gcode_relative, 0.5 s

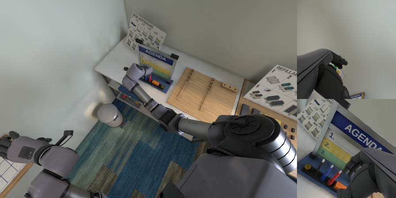R 564 -361 209, 6 -7 -100, 25 -96 9, 34, tips 15 22 125, 23 71 125, 5 72 125, -11 40 66, -27 38 59. L 560 273 397, 65 28 -71, -56 -45 -69, 96, tips 15 12 123, 26 -105 124, 5 -106 125, -16 -106 122, -40 -102 103. Base. Camera 202 -41 869, 29 -28 -92, -70 -71 0

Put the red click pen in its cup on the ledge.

T1 G91 G1 X-2.4 Y6.9 Z4.9 A0.2 B0.1 C0.0 S39.7
T1 M100 (index) 0.1 1.3 0.0
